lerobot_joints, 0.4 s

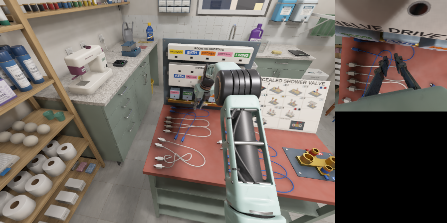R joints -7 53 -5 60 11 52 -25, 743 79 79, 25 11 -96, 40 -92 0, 23. Torso joints 370. Base. Camera 4 149 637, 76 13 -64, 17 -99 0
{"j1.pos": -6.9, "j2.pos": 53.1, "j3.pos": -5.1, "j4.pos": 60.0, "j5.pos": 11.5, "j6.pos": 52.3, "j7.pos": -25.0, "grip.pos": 16, "t1.pos": 370.3, "forward.pos": 0.0, "left.pos": 0.0, "turn_left.pos": 0.0}

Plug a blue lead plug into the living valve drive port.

{"j1.pos": -6.8, "j2.pos": 54.5, "j3.pos": -4.7, "j4.pos": 59.7, "j5.pos": 11.5, "j6.pos": 50.4, "j7.pos": -25.6, "grip.pos": 16, "t1.pos": 370.3, "forward.pos": -0.2, "left.pos": -0.1, "turn_left.pos": 0.0}
